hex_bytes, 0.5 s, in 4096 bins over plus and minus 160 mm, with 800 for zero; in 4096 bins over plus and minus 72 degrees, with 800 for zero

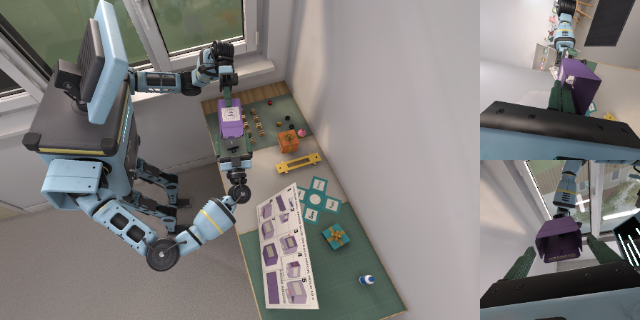R -73 738 505, -10 -37 92, -99 -9 -14, 100. L -83 673 604, 9 36 -93, -15 93 35, 0. Base. Camera 1142, -5 87 48, 100 6 0

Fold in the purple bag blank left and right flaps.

7F27F886B800800800176800800800800800800FFF800800800
